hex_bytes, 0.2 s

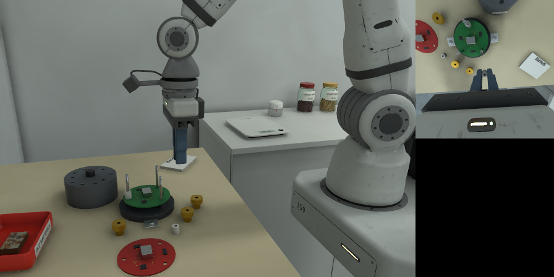R -53 253 637, -1 100 0, -27 0 96, 11. Base. Camera 343, 0 32 95, 100 -1 0

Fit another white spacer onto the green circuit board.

9027E9757800800800F13800800800
